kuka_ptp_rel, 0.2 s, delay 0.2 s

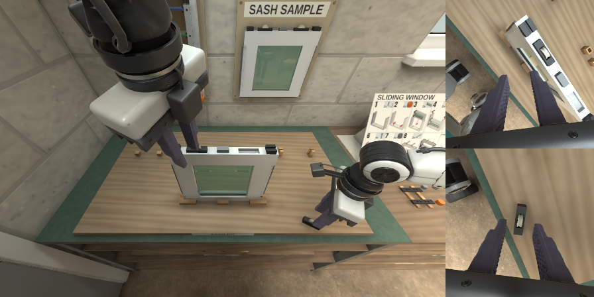R joints 103 70 -122 130 81 -73 0, 331 -291 89, 1 0 -100, 87 -49 1, 40. L joints 128 28 -93 118 -66 87 -29, 357 68 346, 23 -1 -97, 86 -47 21, 32. Torso joints 358. Base. Head 0 46. Camera 151 -1 568, 70 0 -72, -1 -100 0

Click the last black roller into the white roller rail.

L: PTP_REL {A1 3.13, A2 7.95, A3 -2.89, A4 1.40, A5 4.82, A6 2.81, A7 7.77}
